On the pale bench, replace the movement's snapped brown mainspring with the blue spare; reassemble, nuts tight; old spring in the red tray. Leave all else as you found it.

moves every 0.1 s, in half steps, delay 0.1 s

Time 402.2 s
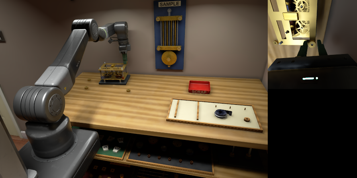C528 R474624568500600500519500598030e437549485

hold
hold
R500500497500500500470
hold
hold
hold
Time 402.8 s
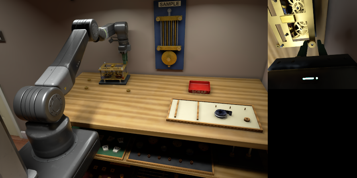C528 R474624568500600500521500598030e437549485

hold
hold
R499498499501492499500
R499498499500454500500
R499498499500414500500
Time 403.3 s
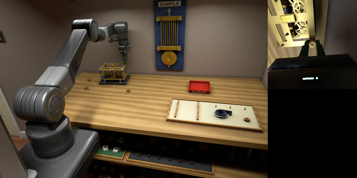C528 R474624568501600500515500599022e437549485

R499498499500396500500
R499498499500392500500
R499498499500390500500
R499498499500390500500
R499496499500392500500
